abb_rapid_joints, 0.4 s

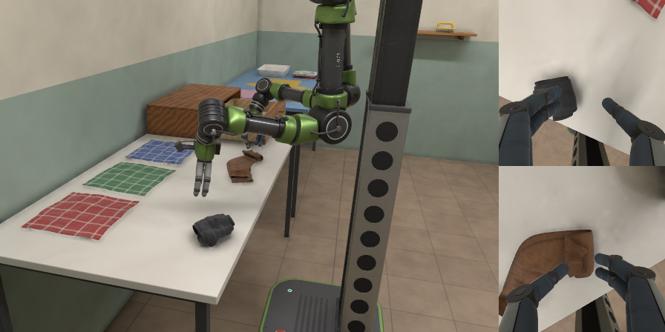R joints 25 -16 108 39 -85 98, 366 -278 69, -1 -1 -100, -55 -83 2, 38, tips 0 -28 145, 12 27 146, -12 27 147. L joints 33 -11 114 42 -101 85, 396 332 137, 13 5 -99, 36 -93 0, 59, tips 0 39 146, 12 -38 147, -12 -38 146. Torso joints 751. Base. Camera 30 1386 642, 19 -91 -37, -98 -22 3
T_ROB_R: MoveAbsJ [24.6,-16.5,107.8,38.6,-85.4,98.0], vmax, fine, tool0;
T_ROB_R: g_MoveTo 37.6;
T_ROB_R: Set_thumb [0.0,-27.8,145.4];
T_ROB_R: Set_index [11.5,26.9,146.4];
T_ROB_R: Set_middle [-11.5,26.8,146.6];
T_ROB_L: MoveAbsJ [32.6,-11.0,113.9,41.6,-100.8,84.7], vmax, fine, tool0;
T_ROB_L: g_MoveTo 59.4;
T_ROB_L: Set_thumb [0.0,38.9,145.7];
T_ROB_L: Set_index [11.5,-37.8,147.0];
T_ROB_L: Set_middle [-11.5,-37.5,146.5];
Set_torso [751.4];
Set_base [0.0,0.0,0.0];

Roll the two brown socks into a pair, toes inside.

T_ROB_R: MoveAbsJ [36.3,-16.1,101.7,49.5,-89.1,84.9], vmax, fine, tool0;
T_ROB_R: g_MoveTo 38.0;
T_ROB_R: Set_thumb [0.0,-28.1,145.4];
T_ROB_R: Set_index [11.5,27.2,146.5];
T_ROB_R: Set_middle [-11.5,26.9,146.5];
T_ROB_L: g_MoveTo 59.5;
T_ROB_L: Set_thumb [0.0,38.6,145.7];
T_ROB_L: Set_index [11.5,-38.2,147.0];
T_ROB_L: Set_middle [-11.5,-37.9,146.5];
Set_base [0.0,0.2,0.0];
